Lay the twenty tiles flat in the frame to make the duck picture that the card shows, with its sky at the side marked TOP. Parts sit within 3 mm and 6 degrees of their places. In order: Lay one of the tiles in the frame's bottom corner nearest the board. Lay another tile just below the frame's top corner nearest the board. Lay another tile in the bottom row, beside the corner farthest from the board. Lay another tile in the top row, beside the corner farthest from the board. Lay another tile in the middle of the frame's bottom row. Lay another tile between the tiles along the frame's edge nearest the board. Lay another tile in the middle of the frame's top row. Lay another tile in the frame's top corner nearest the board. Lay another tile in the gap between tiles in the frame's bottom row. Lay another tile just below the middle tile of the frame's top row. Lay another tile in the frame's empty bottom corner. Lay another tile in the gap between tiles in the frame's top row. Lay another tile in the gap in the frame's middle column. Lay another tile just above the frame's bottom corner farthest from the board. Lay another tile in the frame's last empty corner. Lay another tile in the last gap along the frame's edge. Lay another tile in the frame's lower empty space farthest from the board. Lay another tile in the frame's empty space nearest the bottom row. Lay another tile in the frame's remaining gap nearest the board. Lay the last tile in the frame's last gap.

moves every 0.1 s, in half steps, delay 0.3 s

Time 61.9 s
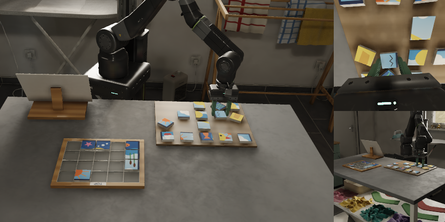C533 R568712570500600500401500490047e514597620

R496460498500498500500
R487452490500494500500
R473456478500490500500
R447462455500482500500
R427470435500472500500
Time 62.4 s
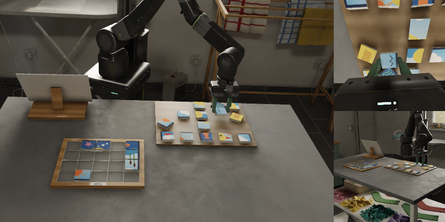C533 R568706570500600500401500489047e512595621

R414482422500466500500
R409490419500464500500
R406496418500464500500
R406498418498462501500
R406498418498462501500
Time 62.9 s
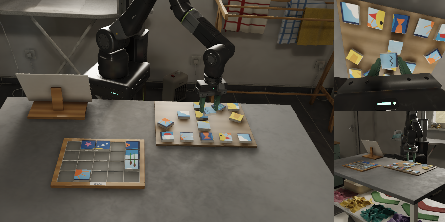C533 R551699554500600500406500466047e503590616

R406498418498464501500
R408498417498464501500
R409498419500462500500
R409498419500462500500
R406498418498464501500
